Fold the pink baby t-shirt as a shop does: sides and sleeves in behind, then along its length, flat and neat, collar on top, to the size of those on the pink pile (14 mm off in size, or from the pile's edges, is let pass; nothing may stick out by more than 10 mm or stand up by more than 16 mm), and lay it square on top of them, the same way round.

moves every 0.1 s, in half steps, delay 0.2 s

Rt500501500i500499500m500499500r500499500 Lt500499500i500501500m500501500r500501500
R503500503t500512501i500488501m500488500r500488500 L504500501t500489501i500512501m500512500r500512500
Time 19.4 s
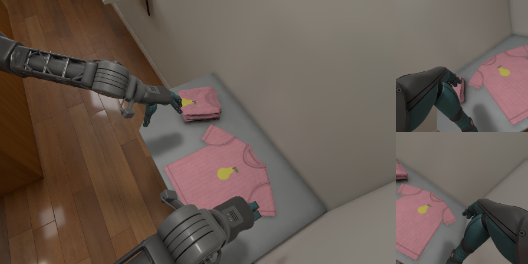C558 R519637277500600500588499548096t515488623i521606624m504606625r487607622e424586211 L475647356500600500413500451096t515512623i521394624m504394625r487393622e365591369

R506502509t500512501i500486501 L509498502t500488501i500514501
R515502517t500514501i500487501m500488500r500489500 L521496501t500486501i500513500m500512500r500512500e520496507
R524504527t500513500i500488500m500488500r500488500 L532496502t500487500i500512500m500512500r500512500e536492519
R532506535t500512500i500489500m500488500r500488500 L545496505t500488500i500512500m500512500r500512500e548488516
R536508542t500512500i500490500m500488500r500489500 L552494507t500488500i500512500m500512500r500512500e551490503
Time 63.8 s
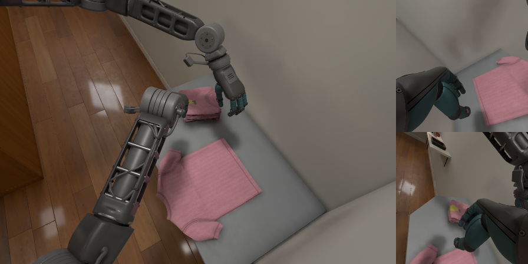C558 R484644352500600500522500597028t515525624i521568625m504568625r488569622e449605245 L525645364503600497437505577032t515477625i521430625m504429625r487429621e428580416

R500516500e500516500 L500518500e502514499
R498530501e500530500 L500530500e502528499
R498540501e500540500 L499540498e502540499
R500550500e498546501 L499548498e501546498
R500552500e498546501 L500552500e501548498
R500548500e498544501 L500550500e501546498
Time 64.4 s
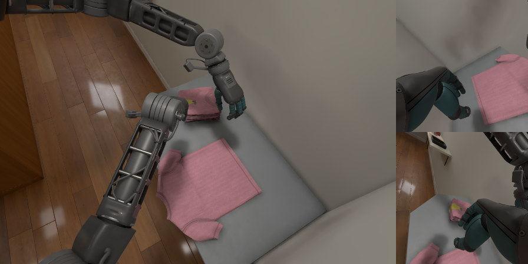C558 R484650352500600500522500597028t515525624i521568625m504568625r488569622e449611245 L525651364503600497437505577032t515477625i521430625m504429625r487429621e428586416

R500544500e500542500 L500544500e501544498
R500540500e500540500 L500538500e500540500
R500540500e500540500 L500540500e502540499
R500538500e500540500 L500538500e502540499
R500540500e500542500 L500540500e502540499
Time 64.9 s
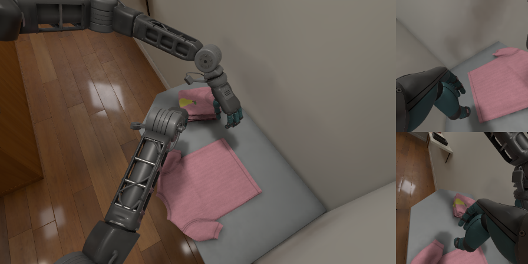C558 R484662352500600500522500597028t515525624i521568625m504568625r488569622e449623245 L525664363503600497437505577032t515477625i521430625m504429625r487429621e428598416

R500542500e500542500 L500542500e502542499
R500542500e500542500 L501542502e502542499
R499540498e502542499 L500540500e502542499
R500542500e502542499 L500540500e500542500
R500542500e500542500 L500540500e500542500
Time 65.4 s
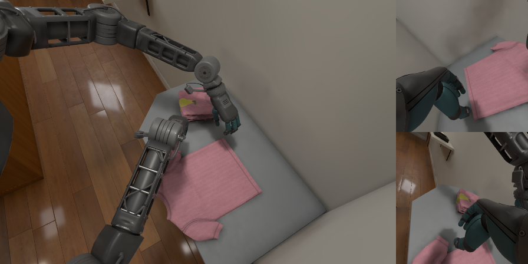C558 R484673352500600500522500597028t515525624i521568625m504568625r488569622e449634245 L525675364503600497437505577032t515477625i521430625m504429625r487429621e428608416

R500540500e500542500 L500540500e502542499
R500538500e500542500 L500540500e502542499
R502534499e502540499 L500536500e501540502
R500524500e504534499 L500524500e501532502
R500512500e502518499 L500512500
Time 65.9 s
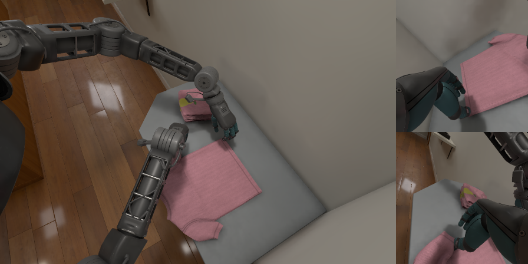C558 R484684352500600500522500597028t515525624i521568625m504568625r488569622e449645245 L525685364503600497437505577032t515477625i521430625m504429625r487429621e428620416

hold
hold
hold
hold
R500506500 L500506500
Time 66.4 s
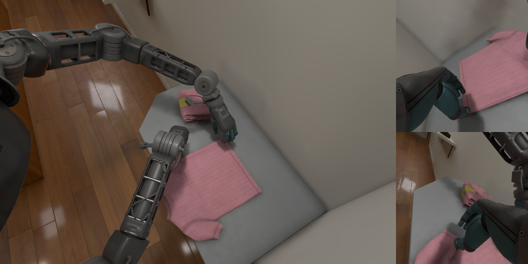C558 R484687352500600500522500597028t515525624i521568625m504568625r488569622e449649245 L525689364503600497437505577032t515477625i521430625m504429625r487429621e428624416

R501512502e510494497 L500512500
R501518502498500501500e514490496 L500518500
R502522499e510490499 L502522499
R500526500498500501500e506492500 L502524499
R500526500498500501500e508492500 L500526500
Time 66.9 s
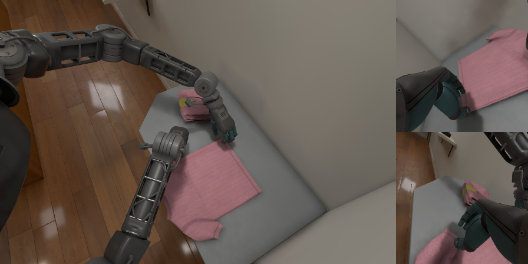C558 R484689353500600500522500597028t515525624i521568625m504568625r488569622e451648244 L525690364503600497437505577032t515477625i521430625m504429625r487429621e428625416

R500524500e508492500 L500524500501500502500
R502522499498500501500e507492502 L500522500
R502518501e507490502 L500518500
R501516502e509490502 L500516500
R498512501e510490499 L500512500
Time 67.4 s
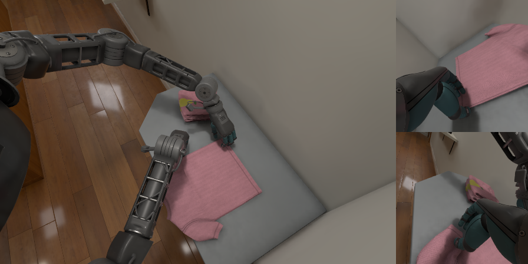C558 R484696352499600498522502597028t515525624i521568625m504568625r488569622e452646244 L525697363502600497437504577032t515477625i521430625m504429625r487429621e429627414

R500510500498500501500e508492500 L500510500
R502506499e504496501 L500506500
R500504500e501500502 L500508500
R499504498
Rt500500501
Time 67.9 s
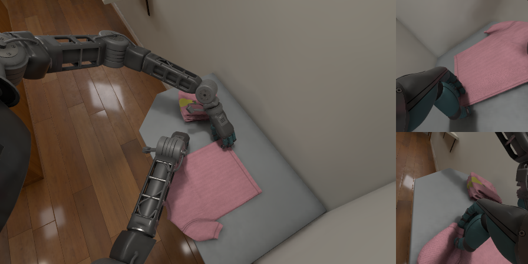C558 R484699353499600496522504597028t515525624i521568625m504568625r488569622e454644245 L525699364502600497437504577032t516477625i521430625m504429625r487429621e429628413

Lt498499500
Ri500501501
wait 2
Rt499500500 Lt497499499
Rt499507500i500495500m500495500r500495500 Lt498494500i500505500m500505500r500504500
Lt499495500
Rt500507500i500494500m500495500r500495500 Li500505500m500505500r500504500
Rt501507500i500494500m500495500r500495500 Lt499494500i500506500m500505500r500504500
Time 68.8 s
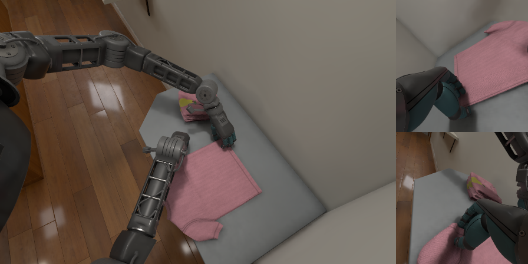C558 R484699353499600497522503597023t515528625i521566626m504566625r488566622e454644245 L526699364502600497437504577029t516477625i521432626m504432625r487431621e430628413

Rt501507499i500494500m500495500r500495500 Li500506500m500505500r500504500
Rt500507499i500493500m500495500r500495500 Lt499493500i500506500m500505500r500504500
Rt500507499i500493499m500495500r500495500 Lt499492499i500506500m500505500r500504500
Ri500493500m500495500r500495500 Lt499492499i500506500m500505500r500504500
Rt500505500i500493499m500495500r500495500 Lt499492499i500507499m500505500r500504500
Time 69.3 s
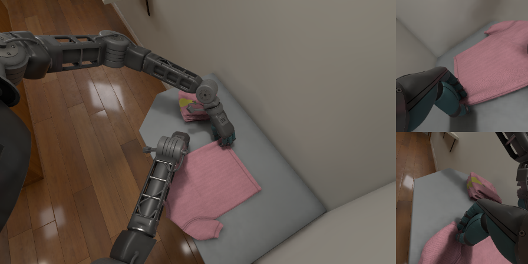C558 R484699353499600497522504597006t515536625i521557626m504558625r488559622e454644245 L526699364502600497437504577017t516472625i521440626m504439625r487438621e430628413

Rt500505500i500493499m500494500r500495500 Li500507499m500505500r500504500
Rt500506500m500494500r500495500 Lt500495500i500506499m500505500r500504500
Rt500502499i500497499m500494499r500495500 Lt500495500i500505499m500505500r500504500
Rt501510497i499493498m500498499r500495500 Lt500494500i500505499m500505500r500504500
Rt502522491i498486494m501495496 Lt500493499m500505500r500505500
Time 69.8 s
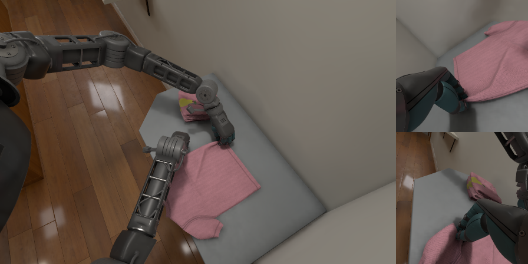C558 R484699353499600497522503597000t515539626i522551626m504550626r487551622e454644245 L526699363503600497437504577002t515465625i521448625m504447625r487444621e430628413

Rt504533485i497480491m501493495 Lt500495499i500502500m500501500r500507500
Rt505535483i497480490m501492495 Lt502483495i499509497m501505498r500506500
Lt503471488i498515493m501508495
Lt504463483i497520491m501511494
Ri497483491
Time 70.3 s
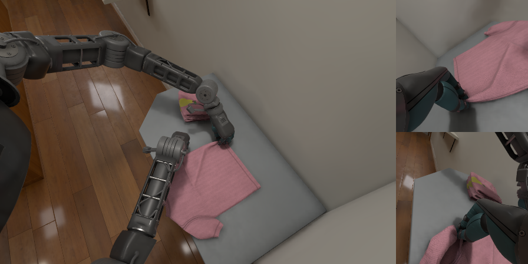C558 R484699353499600496522504597000t513541625i521547625m504550625r487547622e454644245 L526699363503600497437504577000t515464626i522450626m504449626r487452622e430628413

Rt505527486
L496508499
Rt506526486
hold
hold
R498506499
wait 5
R498504499 L496506499
R498500499501500502500 L495504497
R499494496 L495502497502500499500
R499488496503498503500 L497498497
R501480496503496503500 L499494498504500499500
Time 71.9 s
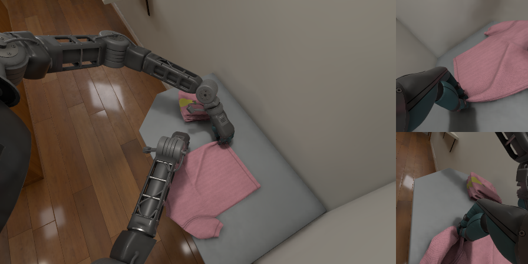C558 R484699353499600497522503597000t513548623i521546624m504553626r487547622e454644245 L526699363503600497437504577000t515463626i521450626m504451625r487453621e430628413

R503476495503496503500 L501488498506500498500
R503472497503498505500 L501486498505500497500
R503474497503498505500 L501488498505500497500
R501478498503498503500 L499490498506500498500
R501482498503498503500 L501490496
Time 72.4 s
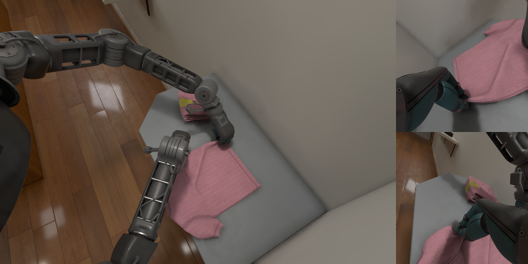C558 R484693352496600499520502598000t513548623i521546624m504553626r487547622e456643243 L526697363504600501437502578000t515463626i522450626m504451625r487453621e430627414

R501488498 L501494498502500499500
R502492499
L500498500
hold
hold
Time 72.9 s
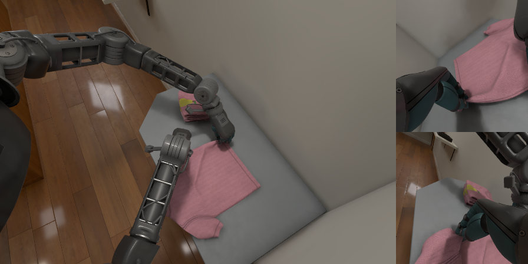C558 R485689351493600501519500598000t513548623i521546624m504553626r487547622e456642241 L526695362505600504437500578000t515463626i522450626m504451625r487453621e430626414

hold
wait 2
R501498498501500502500 L500500500502500499500
R503494495501498504500 L501498498
R504486493501498504500 L501492496503500497500
R508480490502496506500 L502488493505500495500
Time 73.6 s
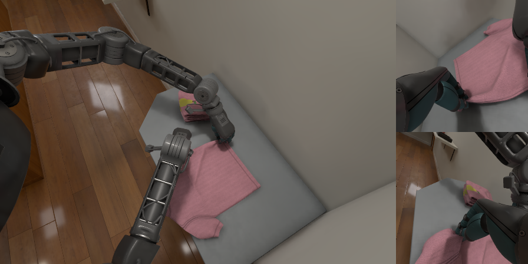C558 R485689351492600501519500598000t513548623i521546624m504553626r487547622e457642242 L526695362505600505437500578000t515463626i522450626m504451625r487453621e430626414

R510474485503496510500 L504486491506500492500
R515470479501494512500 L505486488506500492500
R519472476501494512500 L505486486506500490500
R520476476501494512500 L505488486508500490500
R518486474501494512500 L505492486508500492500
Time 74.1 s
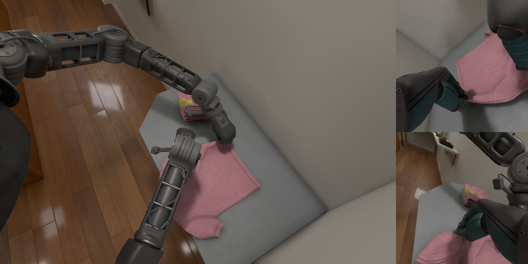C558 R487682347485599502514500599000t513548622i521546624m504553626r487547622e458640240 L527692360511599509437500578000t515463626i522450626m504451625r487453621e430624415

R519492472501494512500 L506494484508502492500
R521498470501496512500 L508496483508502490500
R523498469502496514500 L507498481508500490500
R522500467502494514500 L506500482508500490500
R524498467501494512500 L507500481508500490500
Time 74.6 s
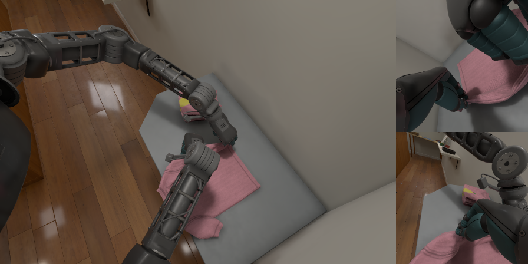C558 R492679340474597503510500600000t513548622i521546624m504553626r487547622e460638237 L529690357520597516437500578000t515463626i522450626m504451625r487453621e430624415

R524500467501496510500 L508498483508500492500
R523500469501496510500 L506498484506500492500e509500494
R517500477500498508500 L505500488504500493500
R511500487 L504500493503500495500
hold
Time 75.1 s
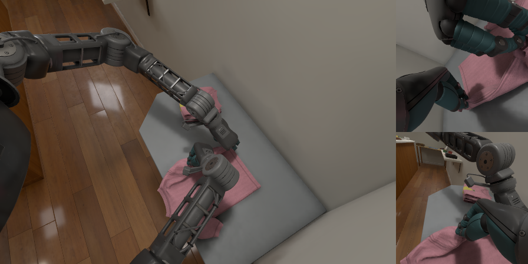C558 R498679331464593502505500600000t513548622i521546624m504553626r487547622e461637236 L531690352528593522437500578000t515463626i522450626m504452625r487453621e432626413

R501500498498500501500
R500500500
hold
hold
hold
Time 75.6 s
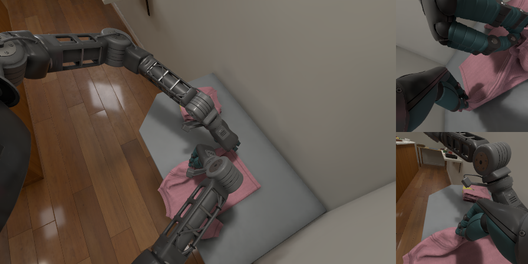C558 R499679330463593502505500600000t513548622i521546624m504553626r487547622e461636236 L532689352529593523437500578000t515463626i522450626m504452625r487453621e432626412

R501502498 L499502498502500499500
R504502493 L501502498
R507506486501502502500 L502502493503500497500
R511510478 L504502491505500495500
R514516474501502504500 L505506486506500492500
R515520469501504504500e502500485 L507508486508500490500
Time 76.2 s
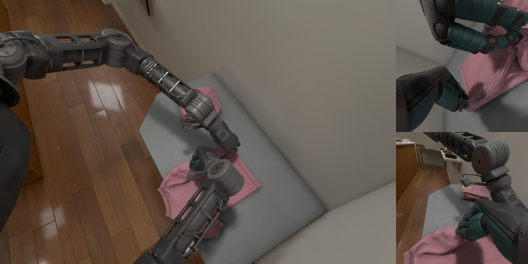C558 R500680328462592502506500600000t513548622i521546624m504553626r487547622e461637236 L532690351530592525437500578000t515463626i522450626m504452625r487453621e433626412

R513522472 L507510486508500490500
R514524474501502502500 L504512484508500490500
R511528478499502504500 L505514486508500490500
R509530481 L503514489508500492500
R509530485501502502500 L504514491508500492500
